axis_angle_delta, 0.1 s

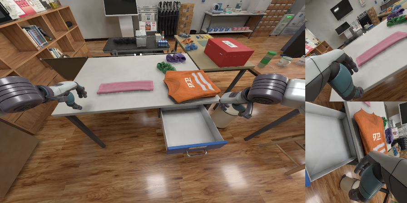R 518 -486 889, -8 -57 -82, 88 35 -33, 56, tips 21 20 153, 30 96 155, 6 96 155. L 622 339 943, 17 0 -99, -99 0 -17, 53, tips 22 -21 153, 30 -94 155, 6 -94 154. Base. Head -6 49. Camera 225 -8 1350, 66 -6 -75, -10 -100 0

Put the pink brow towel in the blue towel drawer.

right position: -0.2 3.1 1.1; rotation: 0.71 0.54 0.45 9.9; gripper: 5.6; thumb: 0.0 0.0 0.0; middle: 0.0 0.0 0.0
left position: 0.0 0.0 0.0; gripper: 5.2; thumb: 0.0 0.0 0.0; index: 0.0 -0.1 0.0
base: 0.0 0.0 0.0
head: 0.0 0.1
